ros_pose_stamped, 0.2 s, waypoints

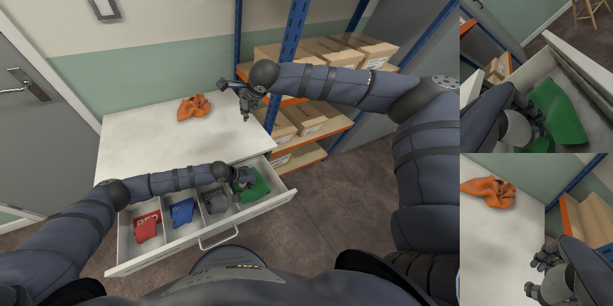R 598 -105 982, 0 0 -100, 100 1 0, 24, tips 15 27 124, 21 66 125, 4 67 125, -13 67 121, -28 68 110. L 423 -114 719, 2 -9 -100, -30 95 -9, 3, tips 14 -32 126, 21 -50 125, 2 -49 126, -13 -47 121, -27 -49 109. Base. Head -5 52. Camera 125 -7 1356, 61 -5 -79, -9 -100 0
right_pose: {position: {x: 0.5979, y: -0.1051, z: 0.9819}, orientation: {x: -0.704, y: -0.710, z: 0.001, w: 0.002}}
right_gripper: {position: 0.0244}
right_thumb: {thumb_x: 0.0153, thumb_y: 0.0270, thumb_z: 0.1242}
right_index: {index_x: 0.0210, index_y: 0.0661, index_z: 0.1253}
right_middle: {middle_x: 0.0040, middle_y: 0.0665, middle_z: 0.1252}
right_ring: {ring_x: -0.0127, ring_y: 0.0669, ring_z: 0.1213}
right_little: {little_x: -0.0276, little_y: 0.0683, little_z: 0.1095}
left_pose: {position: {x: 0.4229, y: -0.1138, z: 0.7189}, orientation: {x: -0.154, y: 0.987, z: -0.046, w: 0.004}}
left_gripper: {position: 0.0028}
left_thumb: {thumb_x: 0.0135, thumb_y: -0.0317, thumb_z: 0.1257}
left_index: {index_x: 0.0210, index_y: -0.0498, index_z: 0.1255}
left_middle: {middle_x: 0.0016, middle_y: -0.0493, middle_z: 0.1264}
left_ring: {ring_x: -0.0129, ring_y: -0.0470, ring_z: 0.1214}
left_little: {little_x: -0.0274, little_y: -0.0491, little_z: 0.1094}
base: {forward: 0.0000, left: 0.0000, turn_left: 0.000}
head: {pan: -0.088, tilt: 0.907}

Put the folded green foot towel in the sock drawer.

right_pose: {position: {x: 0.5980, y: -0.1049, z: 0.9818}, orientation: {x: -0.704, y: -0.710, z: 0.001, w: 0.002}}
right_gripper: {position: 0.0242}
right_index: {index_x: 0.0210, index_y: 0.0660, index_z: 0.1253}
right_middle: {middle_x: 0.0040, middle_y: 0.0664, middle_z: 0.1251}
right_ring: {ring_x: -0.0127, ring_y: 0.0670, ring_z: 0.1213}
right_little: {little_x: -0.0279, little_y: 0.0677, little_z: 0.1094}
left_pose: {position: {x: 0.4223, y: -0.1120, z: 0.7088}, orientation: {x: -0.154, y: 0.987, z: -0.056, w: 0.006}}
left_gripper: {position: 0.0000}
left_thumb: {thumb_x: 0.0195, thumb_y: -0.0741, thumb_z: 0.1054}
left_index: {index_x: 0.0184, index_y: -0.0275, index_z: 0.1147}
left_middle: {middle_x: 0.0051, middle_y: -0.0378, middle_z: 0.1194}
left_ring: {ring_x: -0.0128, ring_y: -0.0476, ring_z: 0.1212}
left_little: {little_x: -0.0274, little_y: -0.0490, little_z: 0.1094}
base: {forward: -0.0001, left: 0.0000, turn_left: 0.000}
head: {pan: -0.086, tilt: 0.907}
